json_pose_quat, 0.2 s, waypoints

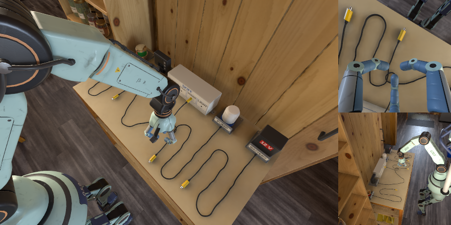R 425 -102 917, -13 -10 -99, 3 99 -11, 27, tips 0 -22 133, 18 11 133, -18 11 133. Base. Camera 242 -315 1553, 38 37 -85, 72 -70 1
{"arm": {"position": [0.425, -0.102, 0.917], "rotation": [0.064, -0.018, -0.996, 0.052], "gripper": 0.027, "thumb": [0.000, -0.022, 0.133], "index": [0.018, 0.011, 0.133], "middle": [-0.018, 0.011, 0.133]}, "base": [0.000, 0.000, 0.000]}

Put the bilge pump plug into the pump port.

{"arm": {"position": [0.410, -0.107, 0.909], "rotation": [0.150, 0.101, -0.983, 0.035], "index": [0.018, 0.011, 0.132], "middle": [-0.019, 0.011, 0.133]}}
